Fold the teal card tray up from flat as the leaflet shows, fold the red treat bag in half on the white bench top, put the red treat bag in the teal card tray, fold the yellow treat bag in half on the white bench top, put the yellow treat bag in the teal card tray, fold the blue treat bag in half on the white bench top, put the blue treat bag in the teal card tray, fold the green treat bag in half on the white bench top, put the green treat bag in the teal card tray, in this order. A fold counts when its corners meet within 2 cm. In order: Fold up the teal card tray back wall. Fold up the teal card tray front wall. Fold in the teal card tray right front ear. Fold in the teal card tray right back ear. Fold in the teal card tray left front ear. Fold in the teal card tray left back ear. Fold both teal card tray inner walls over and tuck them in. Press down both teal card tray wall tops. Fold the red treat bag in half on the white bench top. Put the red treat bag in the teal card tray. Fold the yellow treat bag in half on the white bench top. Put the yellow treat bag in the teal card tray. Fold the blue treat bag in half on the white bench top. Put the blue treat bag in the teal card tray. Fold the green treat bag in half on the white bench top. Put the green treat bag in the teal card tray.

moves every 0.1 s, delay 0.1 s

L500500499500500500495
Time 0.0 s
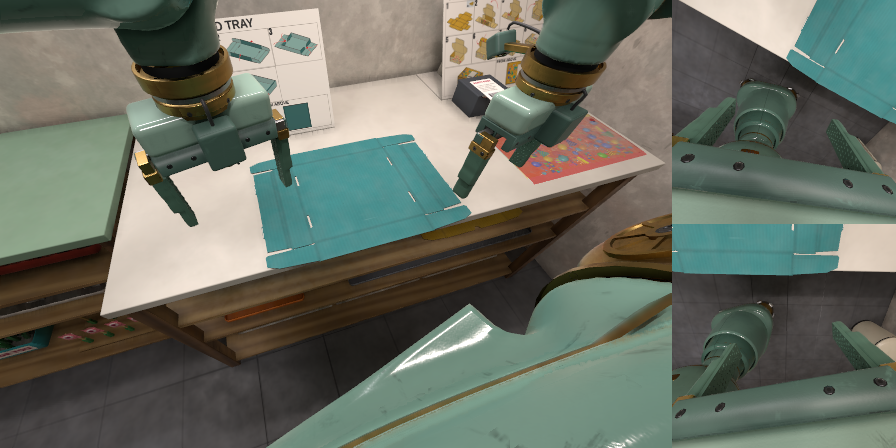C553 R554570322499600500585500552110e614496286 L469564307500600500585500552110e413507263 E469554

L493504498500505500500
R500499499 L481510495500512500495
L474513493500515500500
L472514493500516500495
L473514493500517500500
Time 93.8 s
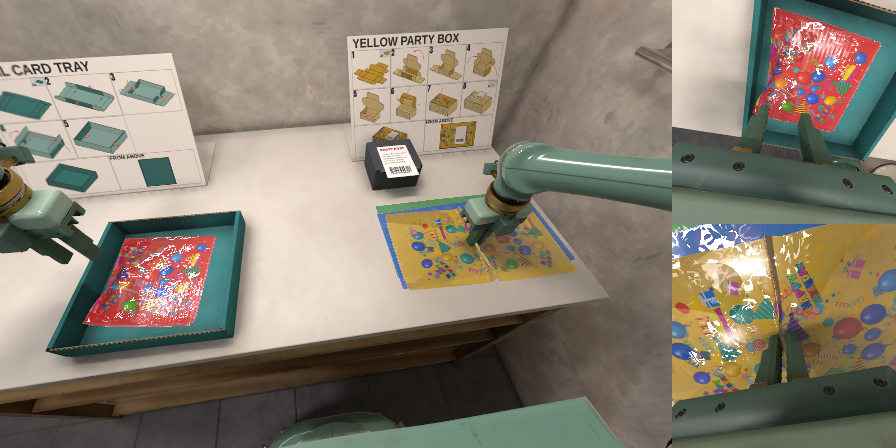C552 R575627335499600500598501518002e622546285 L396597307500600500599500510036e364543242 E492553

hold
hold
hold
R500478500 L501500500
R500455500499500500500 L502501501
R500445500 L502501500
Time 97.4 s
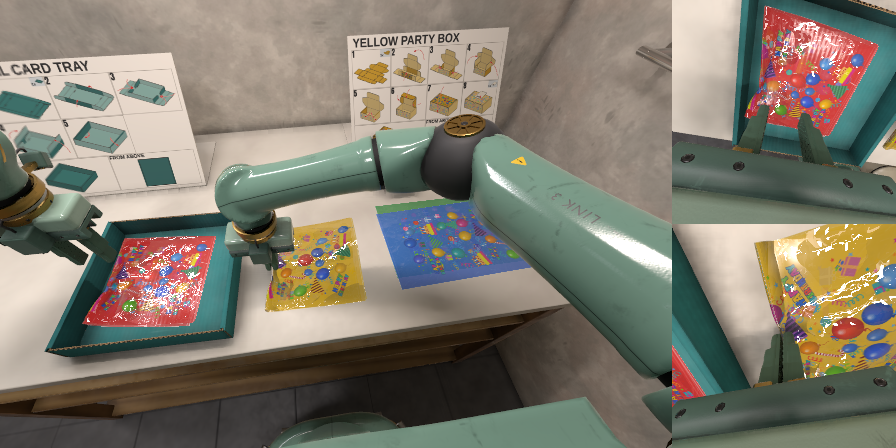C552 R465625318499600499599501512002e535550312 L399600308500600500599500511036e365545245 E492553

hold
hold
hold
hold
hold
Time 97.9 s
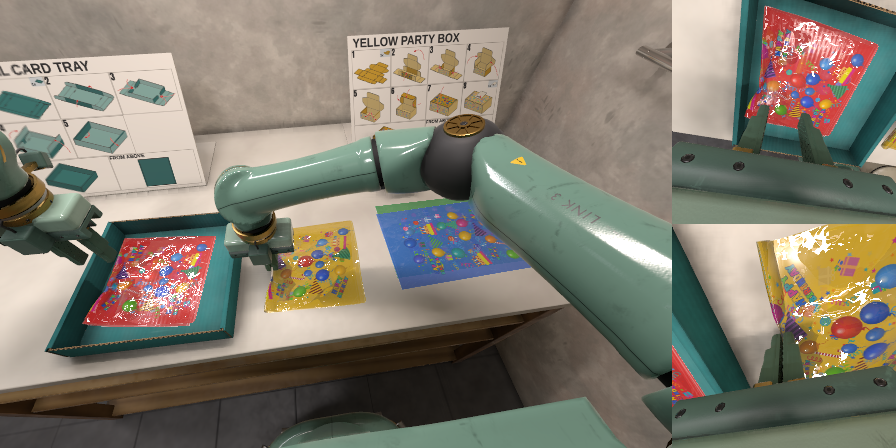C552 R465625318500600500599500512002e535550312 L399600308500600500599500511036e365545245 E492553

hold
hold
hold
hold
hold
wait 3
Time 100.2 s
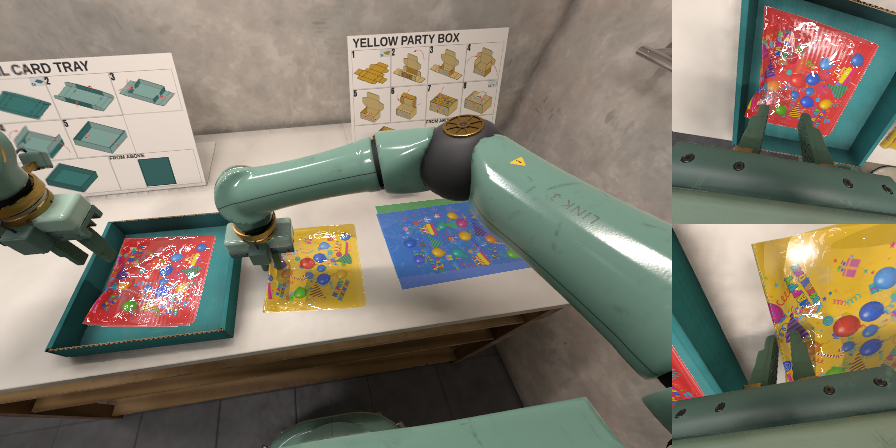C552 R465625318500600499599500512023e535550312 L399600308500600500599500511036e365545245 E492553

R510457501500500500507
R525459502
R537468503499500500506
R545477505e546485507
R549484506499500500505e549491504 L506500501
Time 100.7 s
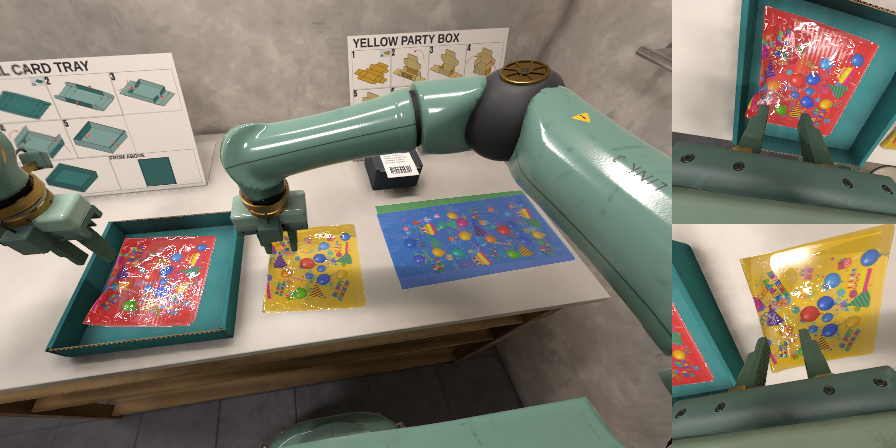C552 R478606320499600500599501512036e552537317 L399600308500600500599500511036e365545245 E492553

R551490507e550494501 L521500504
R552496509499499499500 L534500506
R552499512 L538501507
R551500513500499499503 L538502506
R551502513500498499500 L538503506
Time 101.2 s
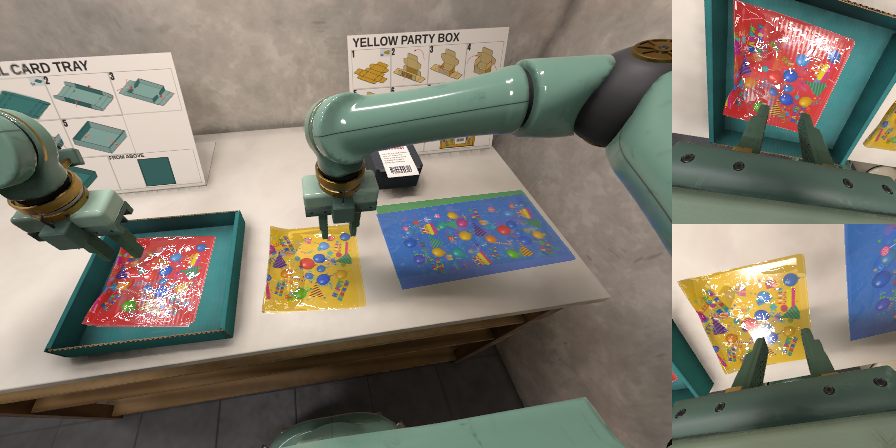C552 R505602325499600500599501513044e579535314 L413601311500600500599500511036e369547256 E492553

R551502513499498499500 L538504506
R551502514499498499500 L538505505
R551503514500498499503 L538505505
R550503513 L537505505
R550503512500499500500 L537506505
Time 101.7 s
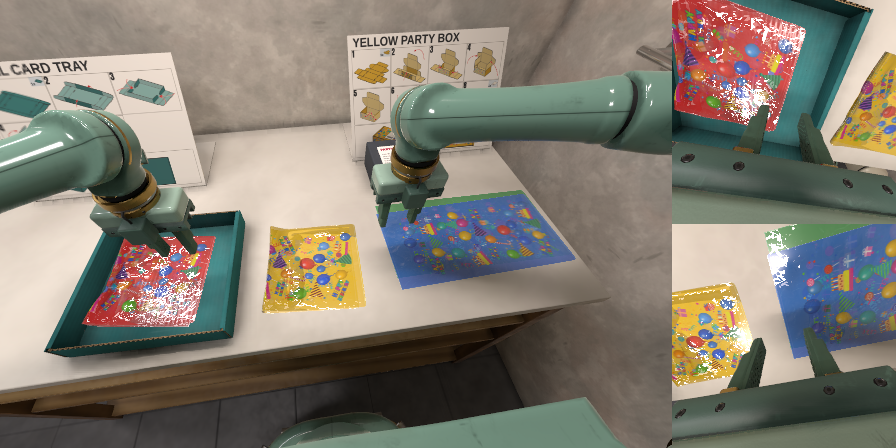C552 R533604333499600499599501517047e602537305 L434604314500600500599500511036e379549271 E492553

R550505511500498500500 L537508505
R550507509500499499500 L537509505
R550510507 L536512504
R550513506 L534516503
R549516505 L532519503
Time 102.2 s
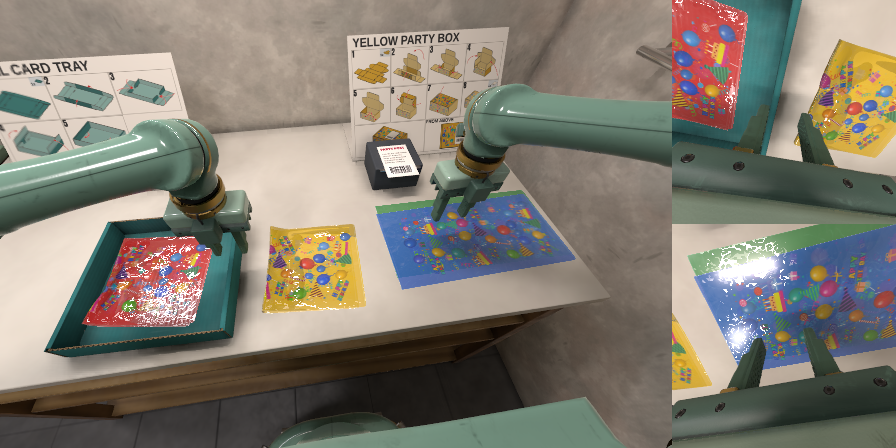C552 R561608339499600499598501519047e617540292 L455609317500600500599500511036e393553284 E492553

R540514503 L526517502
R521507501 L514509501
R505501500500500499500
R499499499
hold
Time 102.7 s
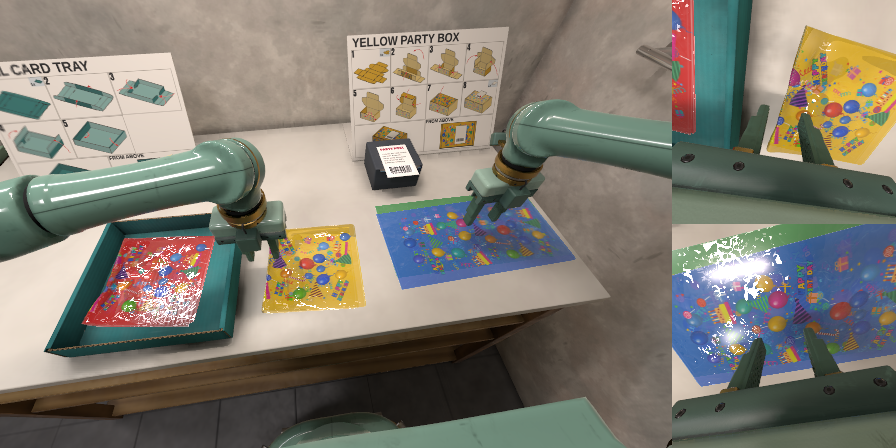C552 R574613340500600499598501519047e621542287 L464615318500600500599500511036e399556287 E492553

hold
L501513499500503500500
L501527499500506500500
L501529500
L500524500
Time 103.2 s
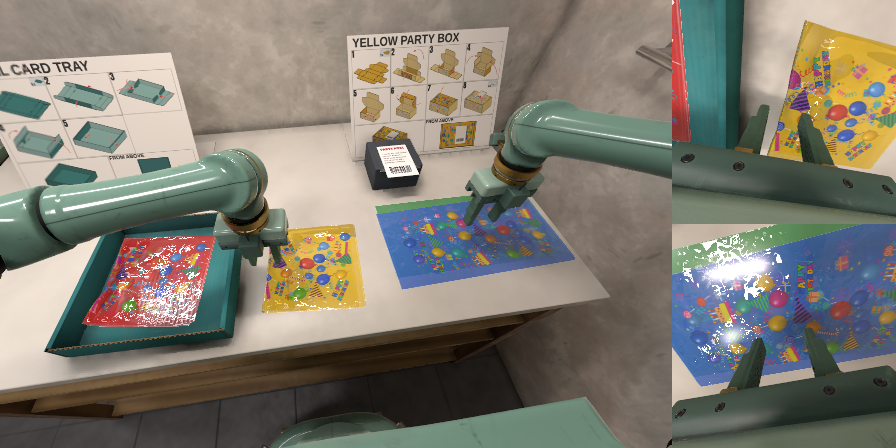C552 R574613340500600499598500519047e621542287 L464623318500600500600500506036e400562286 E492553

L500513499
L500504499
hold
L500499500500500500482
hold
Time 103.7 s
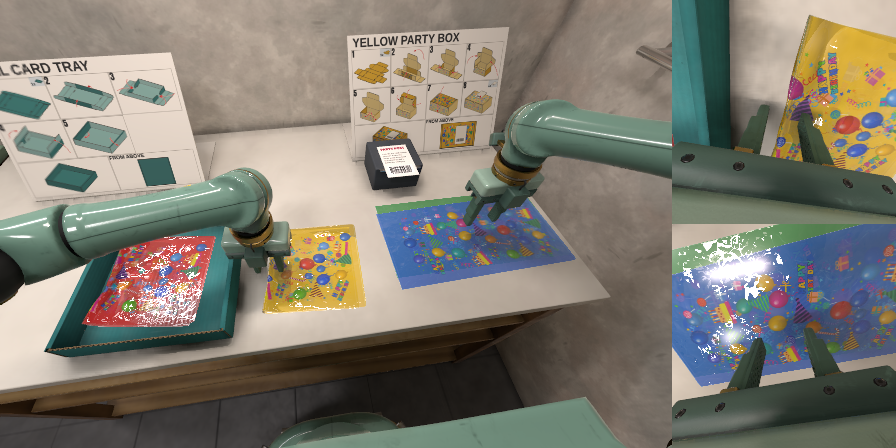C552 R574613340500600499598500519047e621542287 L464628318500600500600500506036e401564285 E492553

hold
hold
L500499499500500500491
L500499499500500500491
L500500500500500500495
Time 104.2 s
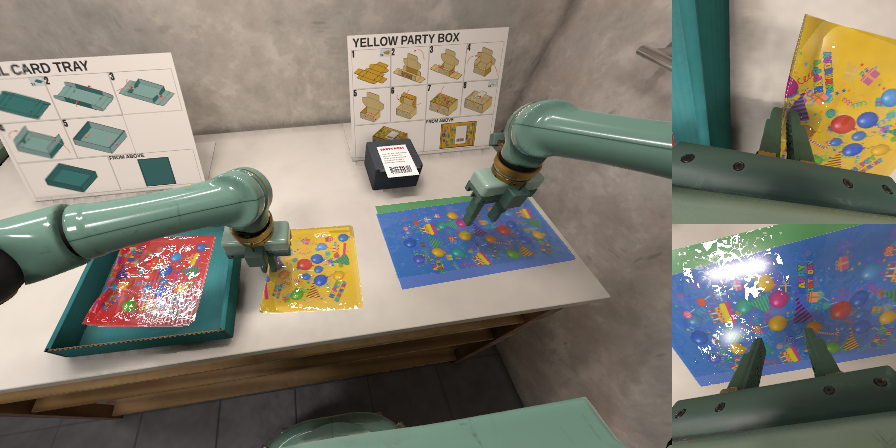C552 R574613340500600499598500519047e621542287 L464628318500600500600500506008e401564285 E492553

hold
hold
hold
hold
L497477499
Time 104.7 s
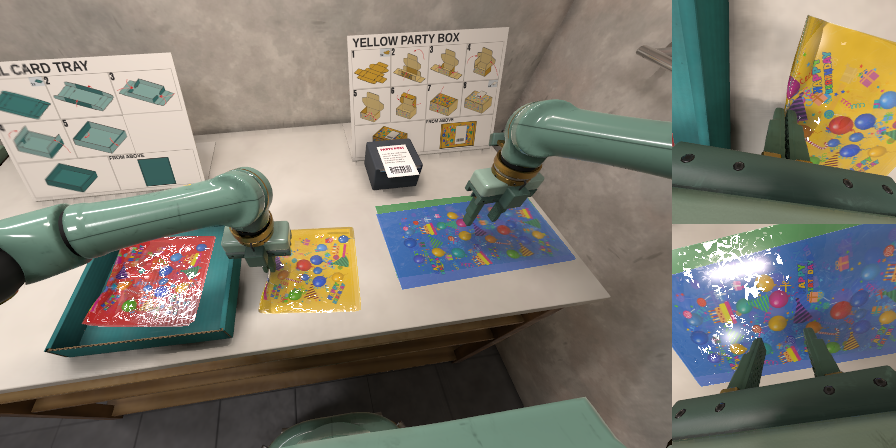C552 R574613340500600499598500519047e621542287 L464628318500600500600500506002e401564285 E492553

L493455499
L482452498500499500500
L470460497500498500500e475475489
L458472496500497500500e469484479
L451484495
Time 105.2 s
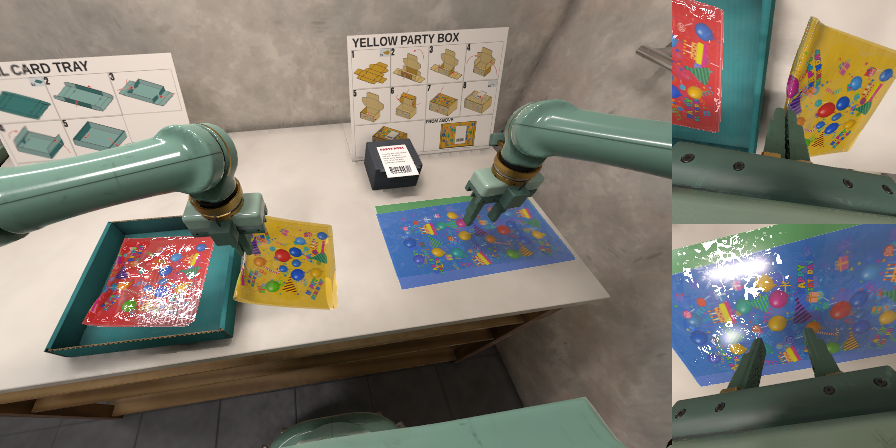C552 R574613340500600499598500519047e621542287 L452607317500600501600499509002e389551281 E492553

L448493495499498501500
L447499495
L447502494
L447504494
L448508494
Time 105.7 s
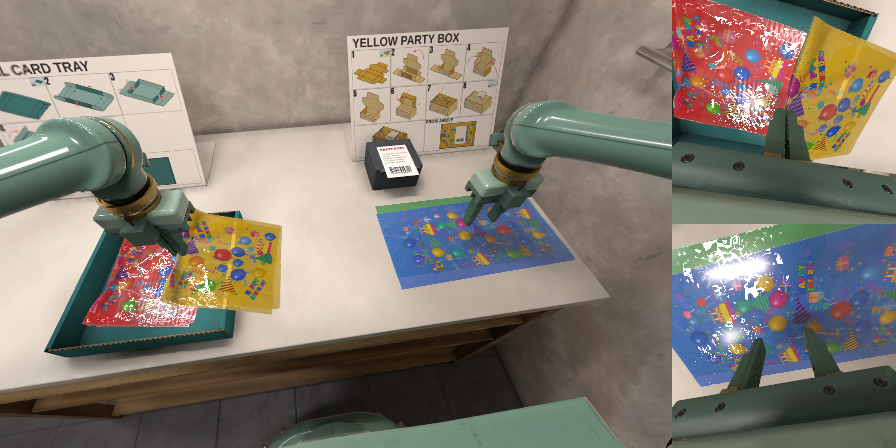C552 R574613340500600499598500519047e621542287 L423606314500600500599500510002e373549263 E492553

L450512494
L453519494
L456524495
L465524496
L475522497
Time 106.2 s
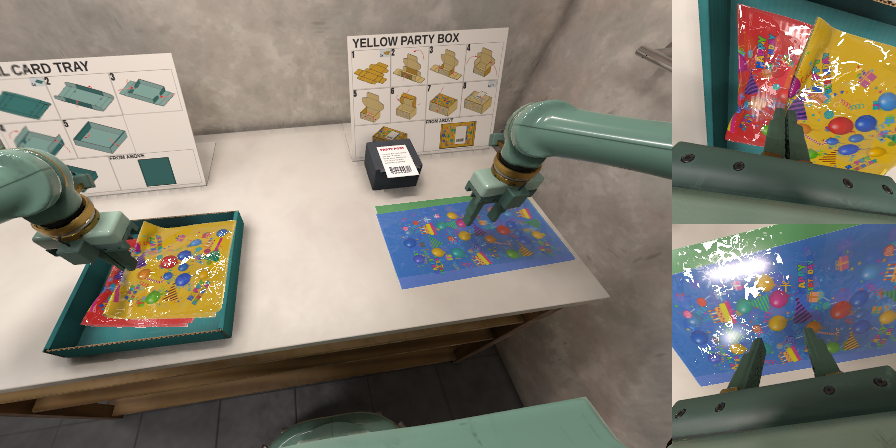C552 R574613340500600499598500519047e621542287 L398617312500600500599500510002e367551248 E492553

L481521498
L485520498
L491512498
hold
hold
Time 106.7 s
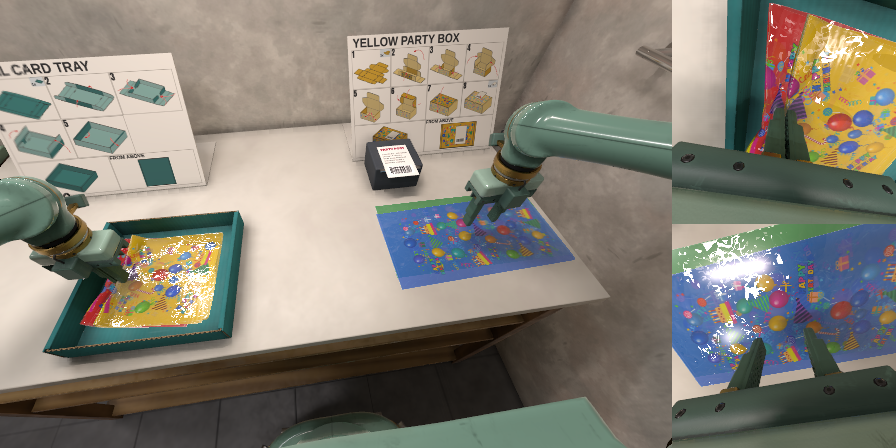C552 R574613340500600499598500519047e621542287 L392625311500600500599500510002e366553246 E492553

hold
L500500500500500500512
hold
hold
hold
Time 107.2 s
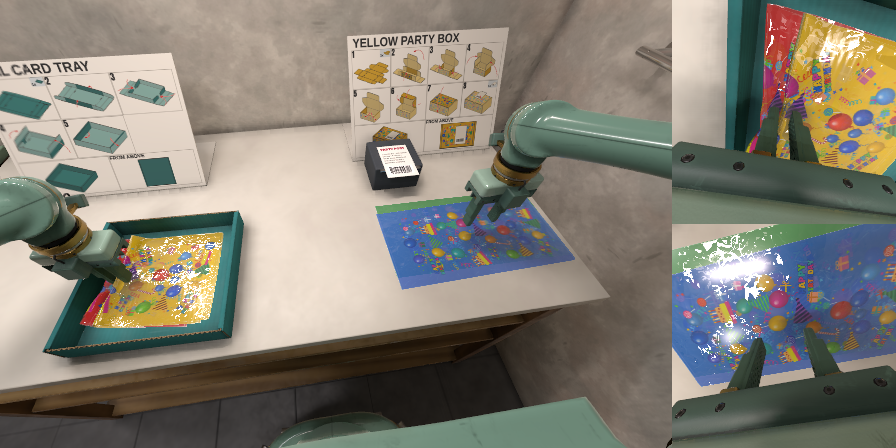C552 R574613340500600499598500519047e621542287 L392625311499600500599501510014e366553246 E492553

R501503500 L501496500500500500508
R503519500500498500500 L502480500
R504534499500497500500 L503462499500500500507
R504530499500498500500 L505455497
R502517499 L509456495500500500507
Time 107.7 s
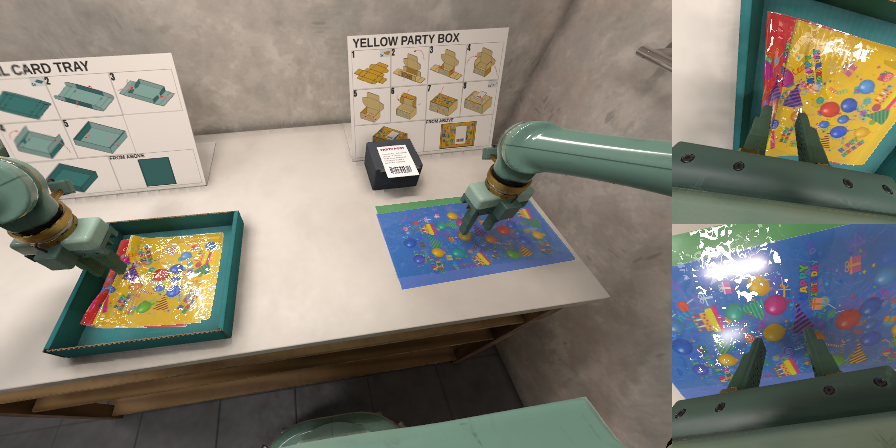C552 R576624340500600499598500521047e620546288 L393612311500600500599500510029e365549245 E492553

R500509500 L513458492
R500506500 L515462490
R500504499 L510477493
L503493497
L501499499
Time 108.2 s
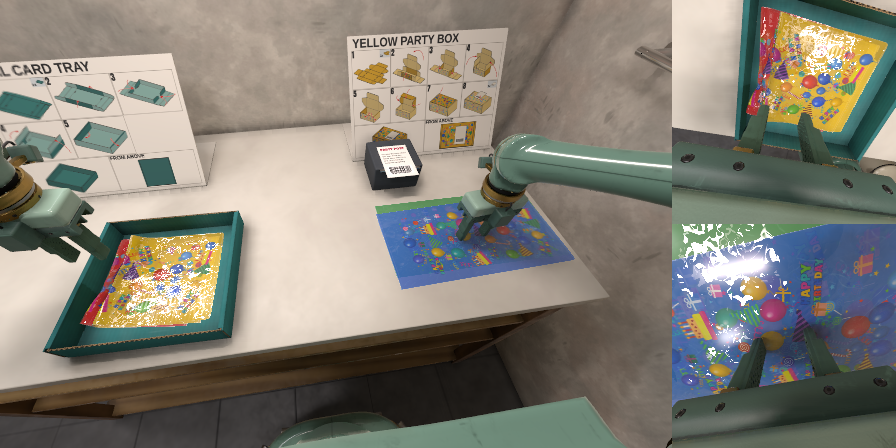C552 R575627340499600499598501521047e619548288 L398597308500600500599500510036e364544244 E492553

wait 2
L500500500
hold
R501501499
hold
R500501500500499500500
R500502500500499500497
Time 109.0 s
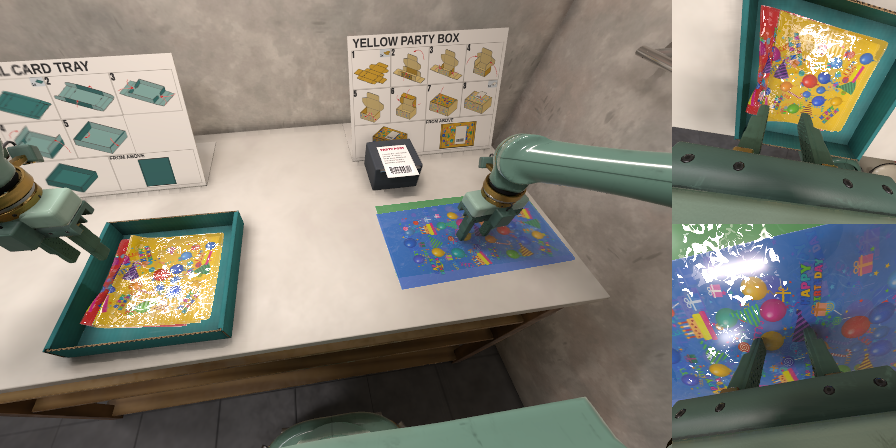C552 R576627340499600499598501522047e619548288 L399597307500600500599500510036e364544244 E492553

hold
R501501499
hold
R501502499500500500495
hold
R501501499500500500495
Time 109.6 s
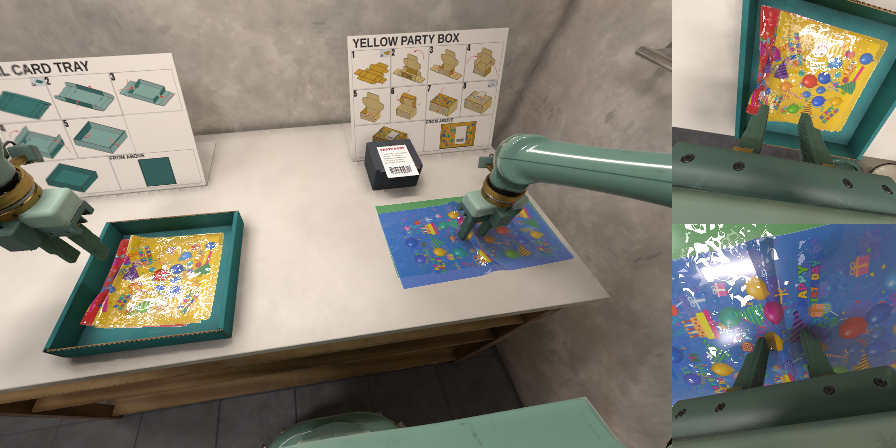C552 R576627340499600500598501522039e620548288 L399597307500600500599500510036e364544244 E492553

hold
R500502500499500499492
hold
R501501499500500500490
R501502499500501500490
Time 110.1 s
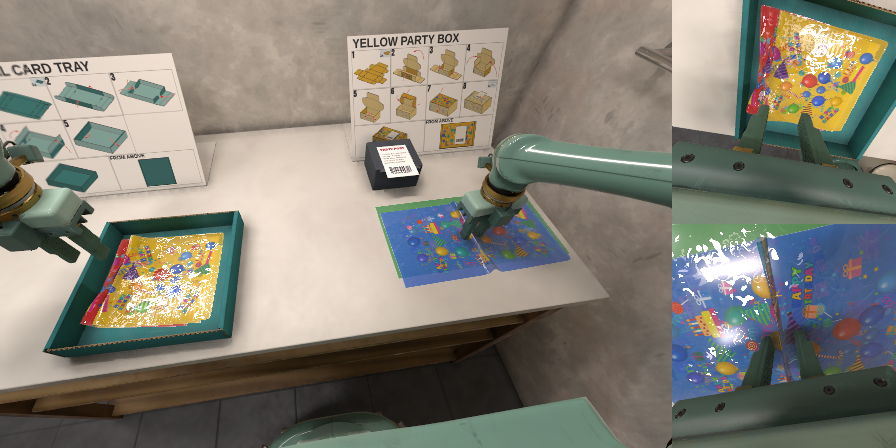C552 R575627340499600499598501522017e620548288 L399597307500600500599500510036e364544244 E492553

R501502499500500500492
R501501499500500500492
R501501500500500500495
hold
R500502499
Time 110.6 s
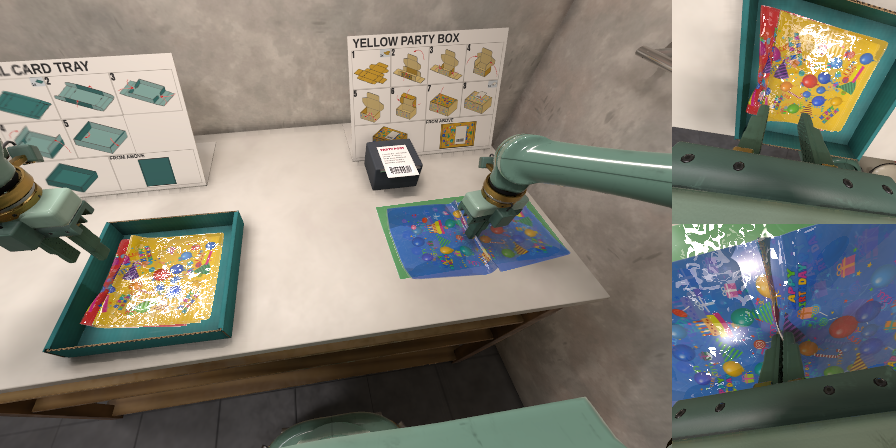C552 R576627340499600500598501522002e620548288 L399597307500600500599500510036e364544244 E492553

hold
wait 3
R501478500 L500500500
R500455500500501499500 L500501500
R500445500 L500501500
R499444500499501499500 L500502500
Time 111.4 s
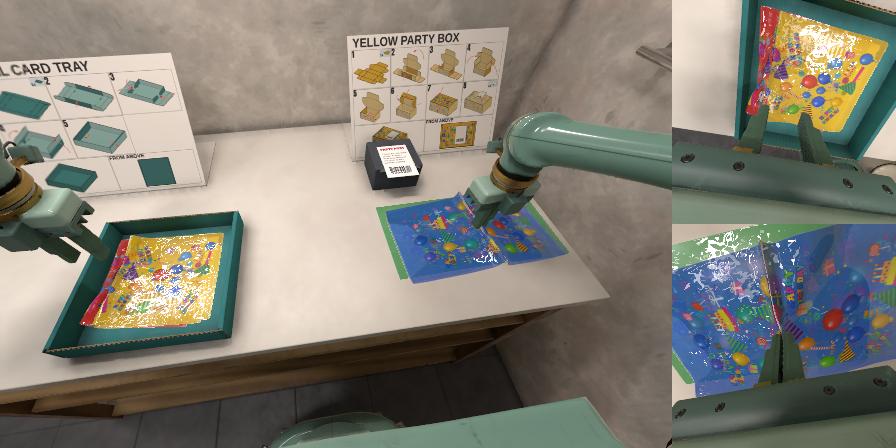C552 R576611340500600501598500521002e622542286 L398597308500600500599500510036e364544244 E492553

R499444500 L501502500
R497445500499502500500 L501502500500499500500
R492446497499504500500 L500502500
R484451492499505500500 L500502500
R469468487500505500500 L500502500
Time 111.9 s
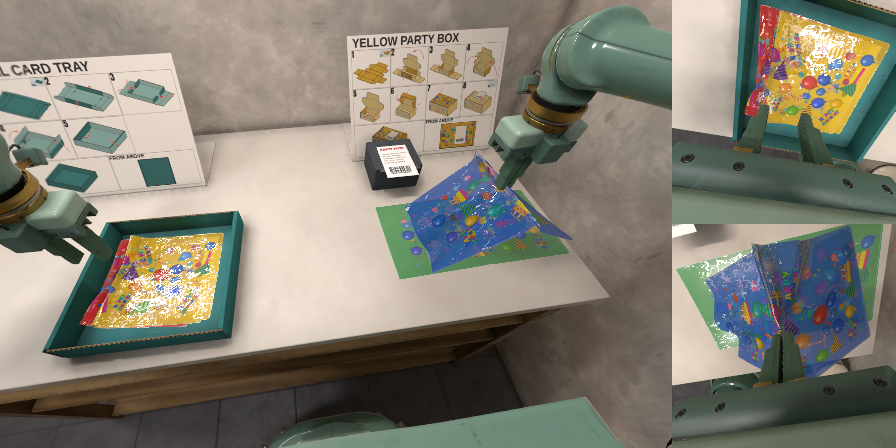C552 R572583339500600500599500516002e621532286 L399598308500600500599500511036e364544245 E492553

R456486483500506500500 L500502500
R449499483500506500500e480488521 L500502500
R447504484500504501500 L500502500
R446506485500503501500 L499502500
R446507486500503501500 L500501500
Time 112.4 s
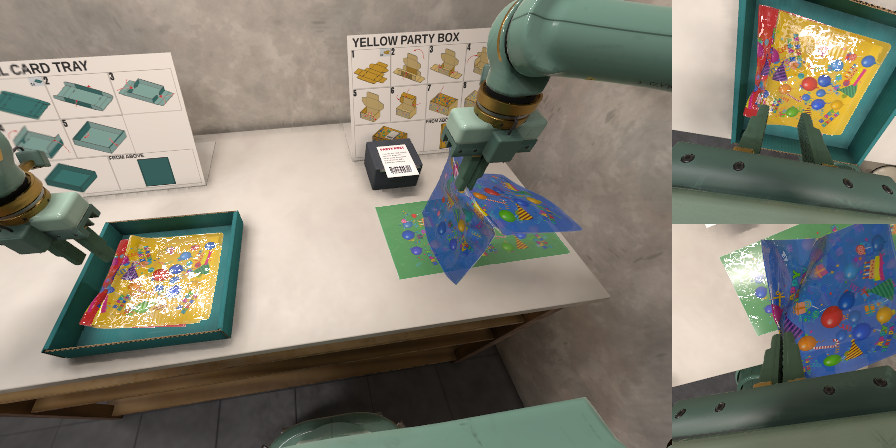C552 R546581330501600500600499507002e610526298 L399599308500600500599500511036e365545245 E492553

R446508489500502501500 L500501500
R446508491 L500502500
R445508493
R445510494
R447512494
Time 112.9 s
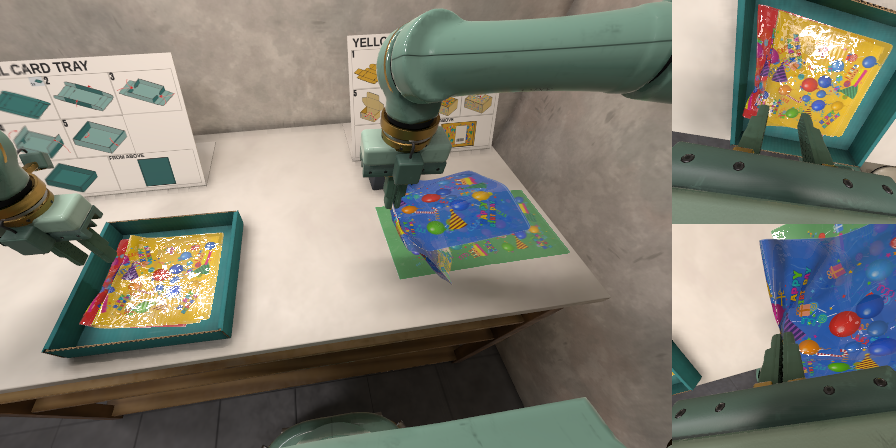C552 R516586325502600499600498505002e586524311 L399600308500600500599500511036e365545245 E492553

R449514494
R451518494
R450522494
R452526494501499502500 L499500500
R457531494501498501500e460528501
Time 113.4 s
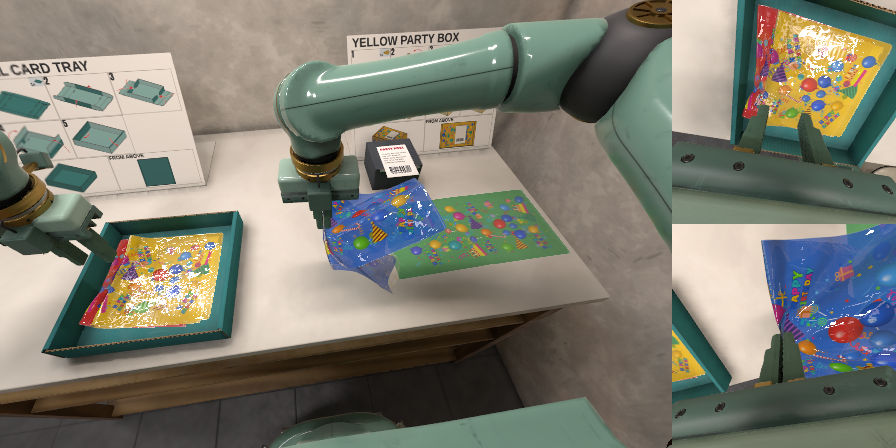C552 R489598322502600499600498505002e559530317 L399600308500600500599500511036e365545245 E492553

R461536493501497501500e462532498
R463539493500496502500e465532496
R466539494500497502500
R471537496501497502500
R480531497
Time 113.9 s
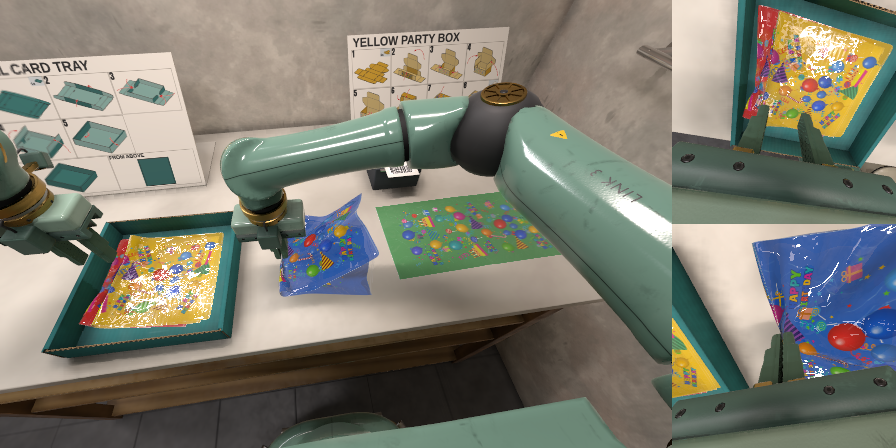C552 R469618319501600499599499511002e539547314 L399600308500600500599500511036e365545245 E492553

R487524498501499501500
R494513500
R498504500
hold
hold
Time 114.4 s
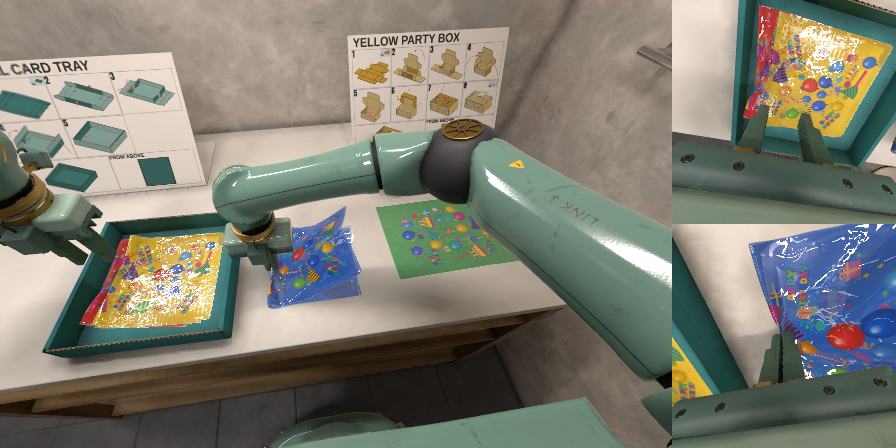C552 R465625318500600500599500511002e535552312 L399600308500600500599500511036e365545245 E492553

hold
hold
hold
hold
hold
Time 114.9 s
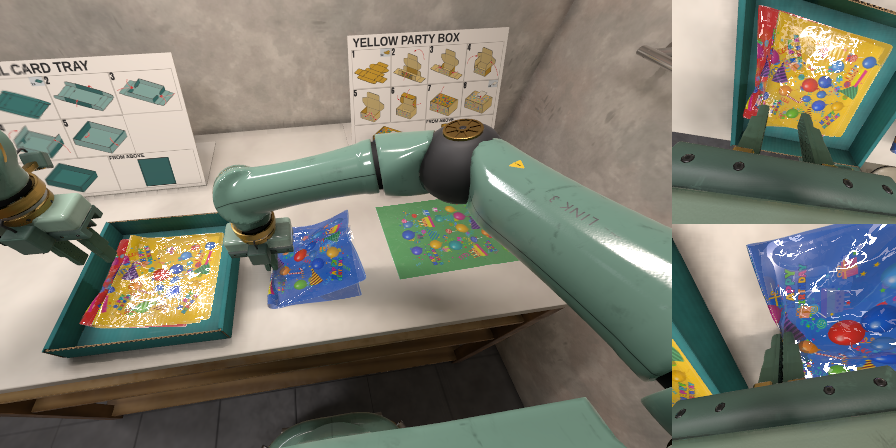C552 R465625318500600500599500511002e535552312 L399600308500600500599500511036e365545245 E492553

hold
hold
hold
hold
hold
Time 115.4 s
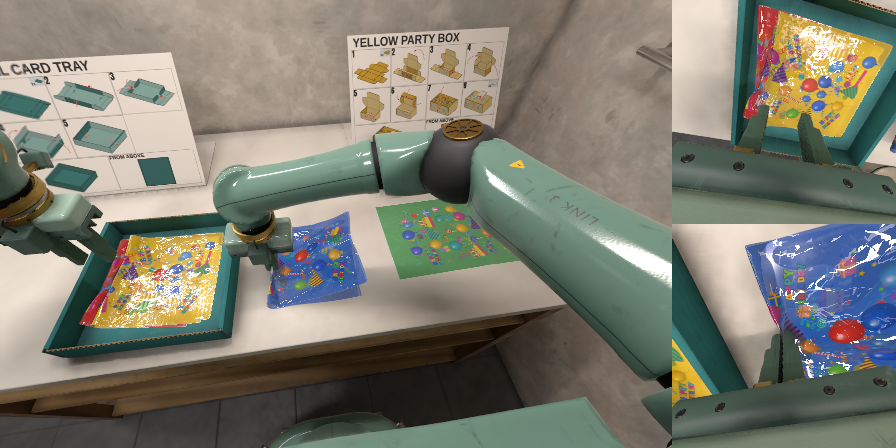C552 R465625318500600500599500511002e535552312 L399600308500600500599500511036e365545245 E492553

hold
hold
hold
hold
hold
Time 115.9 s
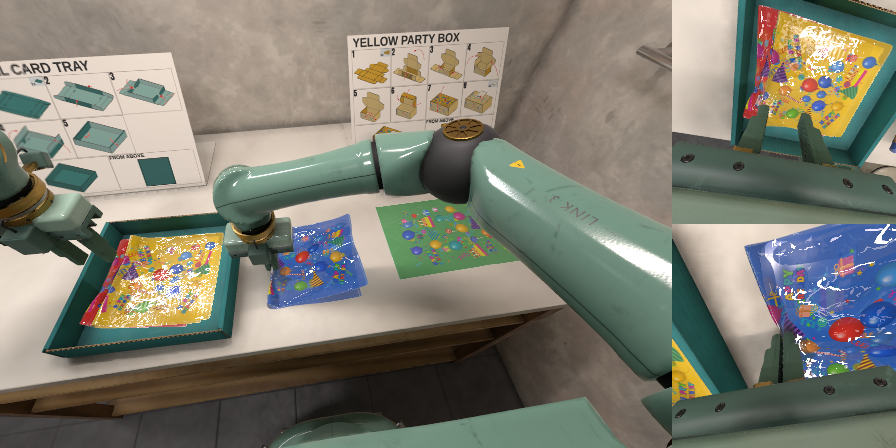C552 R465625318500600500599500511002e535552312 L399600308500600500599500511036e365545245 E492553

hold
hold
hold
hold
hold
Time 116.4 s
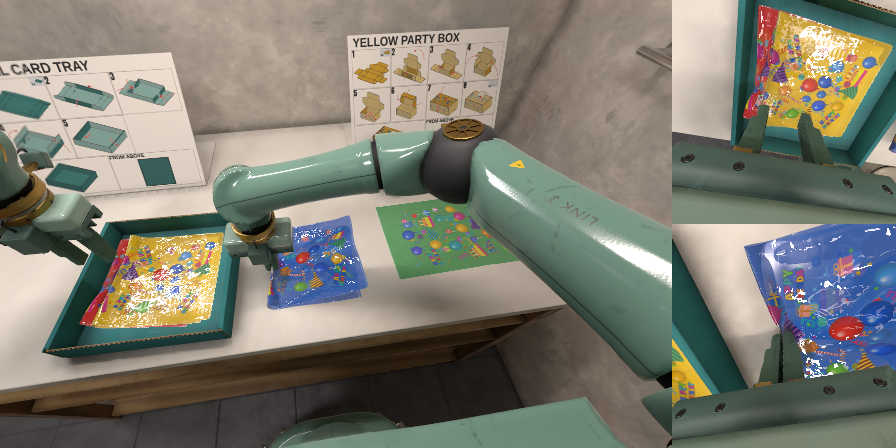C552 R465625318500600500599500511002e535552312 L399600308500600500599500511036e365545245 E492553

hold
hold
hold
hold
hold
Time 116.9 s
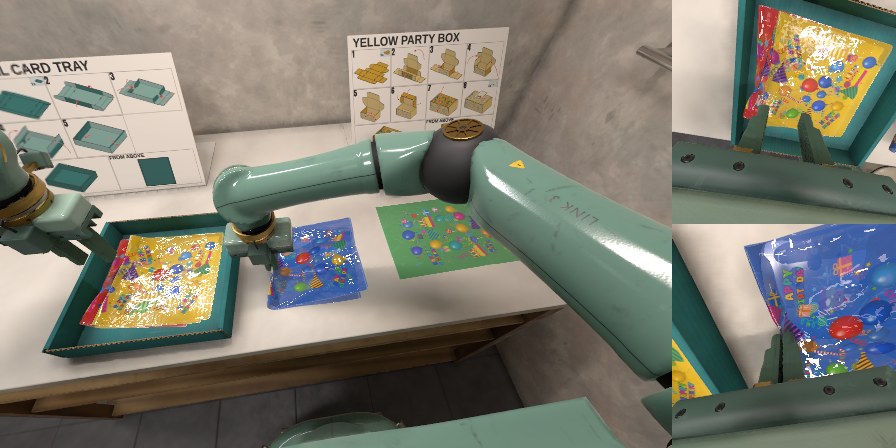C552 R465625318500600500599500511002e535552312 L399600308500600500599500511036e365545245 E492553

hold
hold
hold
hold
hold
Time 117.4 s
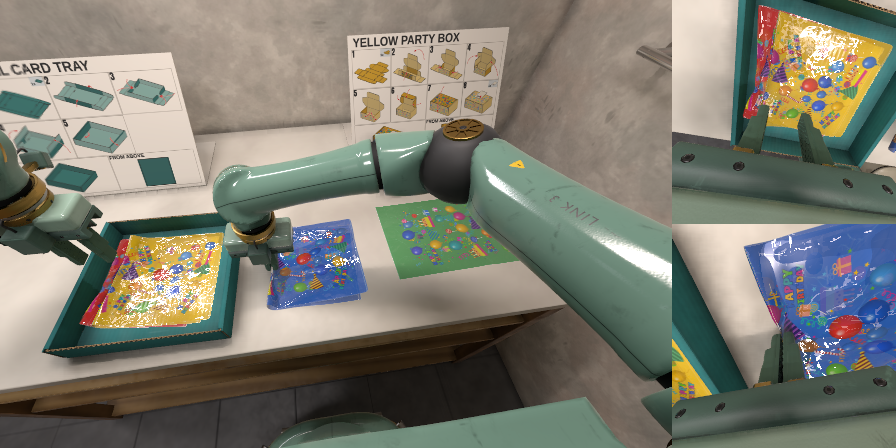C552 R465625318500600500599500511002e535552312 L399600308500600500599500511036e365545245 E492553

hold
hold
hold
hold
hold
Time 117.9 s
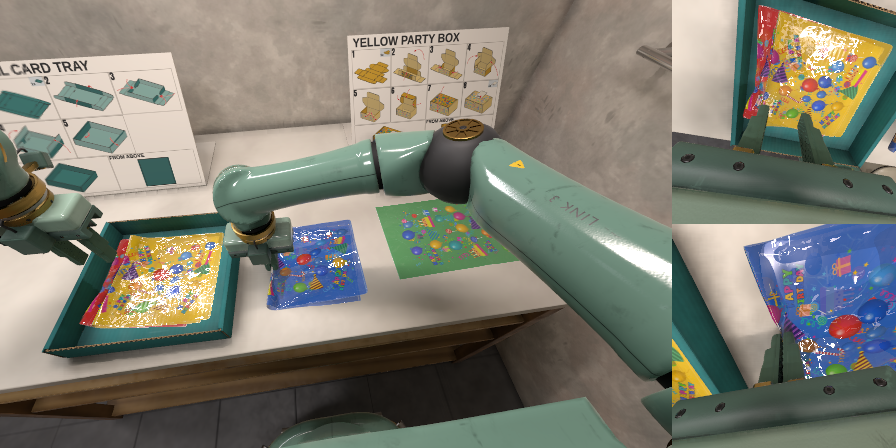C552 R465625318500600500599500511002e535552312 L399600308500600500599500511036e365545245 E492553

hold
hold
hold
hold
hold
hold
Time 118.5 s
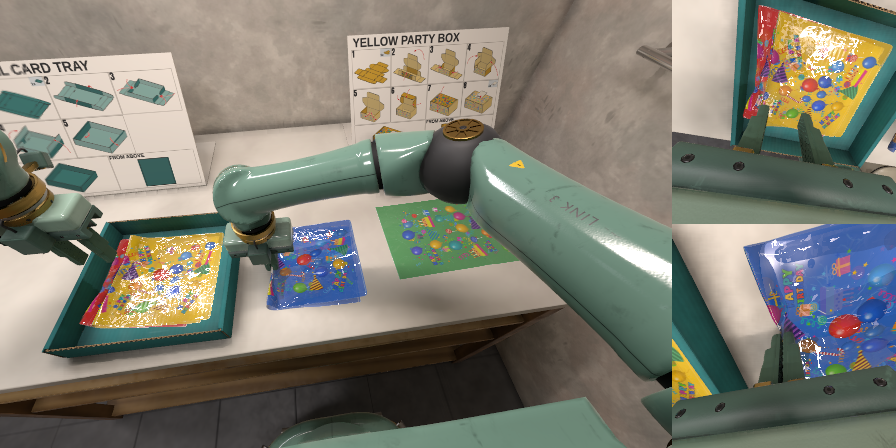C552 R465625318500600500599500511002e535552312 L399600308500600500599500511036e365545245 E492553

hold
hold
hold
hold
hold
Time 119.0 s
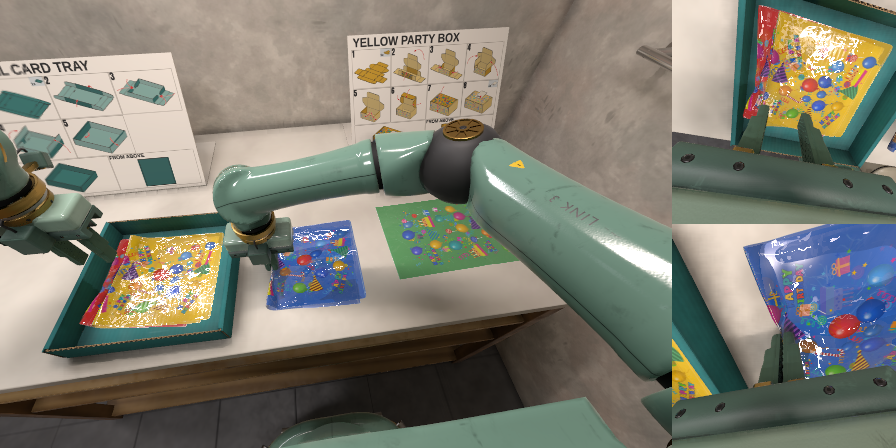C552 R465625318500600500599500511002e535552312 L399600308500600500599500511036e365545245 E492553

hold
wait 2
R510481501
R519463502
R525458503499501500500
R527460503
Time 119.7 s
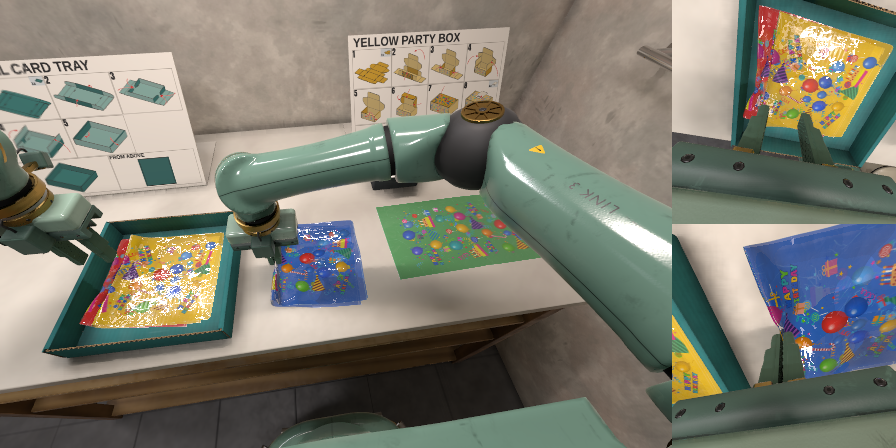C552 R471615319500600500599500511002e543543315 L399600308500600500599500511036e365545245 E492553

R529461504499502499500
R530462505500504499500
R532464506500504499500
R533465506499504499500
R535467507499505499500
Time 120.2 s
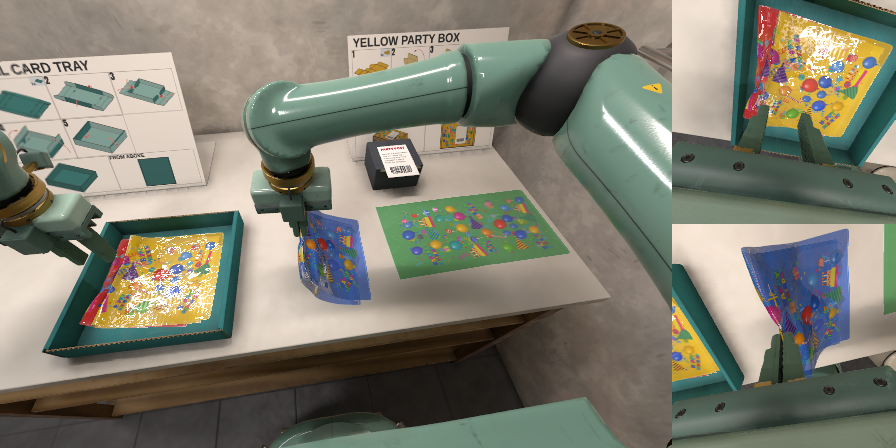C552 R487594322500600500600500506002e560528317 L399600308500600500599500511036e365545245 E492553

R537469507499506500500
R539471507499507499500
R541475508500507499500
R543482509500508499500
R541491509499509499500
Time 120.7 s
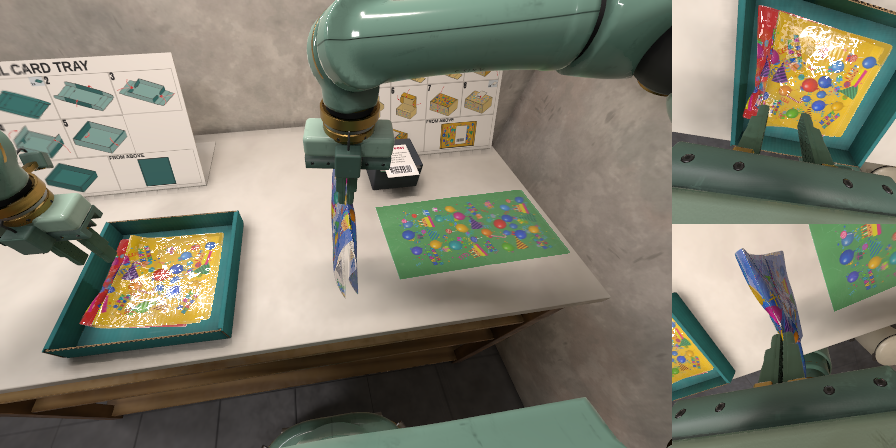C552 R507579326499600500600501494002e581518312 L399600308500600500599500511036e365545245 E492553

R515508505
R485522499500502499500e485513508
R464519496e467512512
R455511494
R452511493
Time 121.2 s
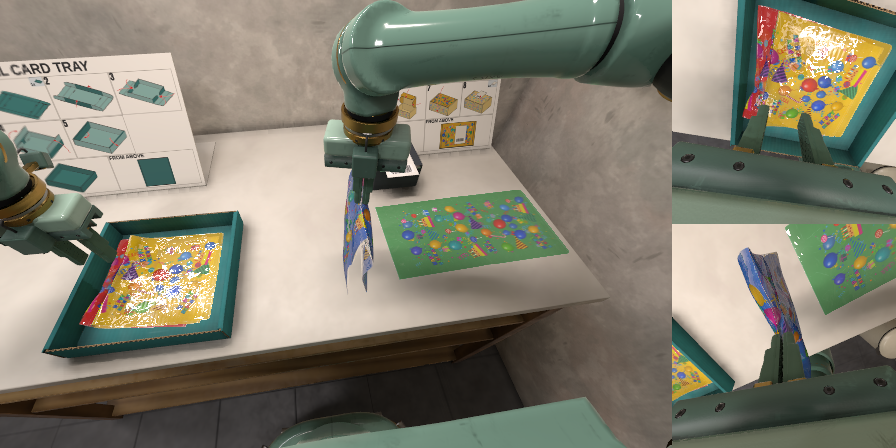C552 R505585327501600499599499487002e572522315 L399600308500600500599500511036e365545245 E492553

R453514494
R456518495501498501500
R458522493501497501500
R462527492501496501500
R465532491501494501500
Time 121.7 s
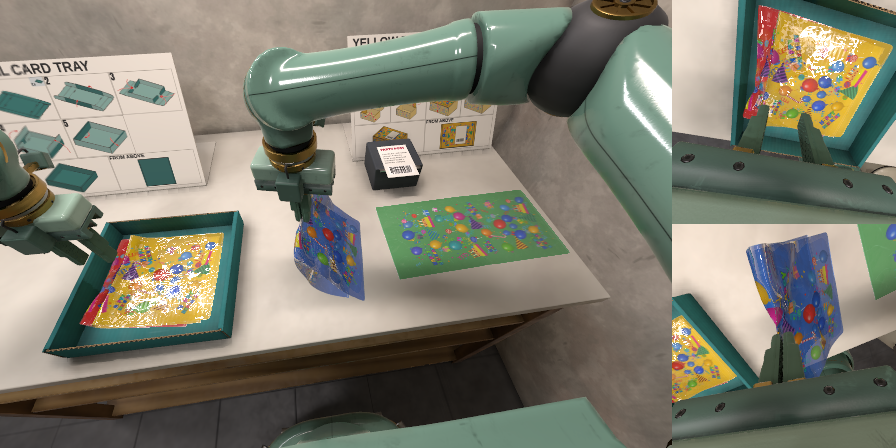C552 R480595324501600499599499490002e549530316 L399600308500600500599500511036e365545245 E492553

R470536491500491501500
R475539491500490501500
R482541491501490501500
R488540492501490501500
R493533495500493501500
